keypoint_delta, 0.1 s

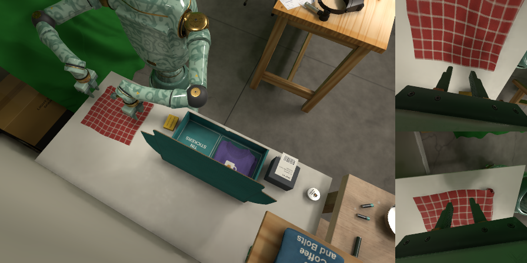R -514 1003 646, -1 100 1, 36 -1 93, 39. L -274 1002 520, 0 100 0, 47 0 88, 40. Base. Camera 1864, 2 92 39, 100 -2 0

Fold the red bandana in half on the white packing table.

R494507492496498500507500495 L497505493500499499500499499
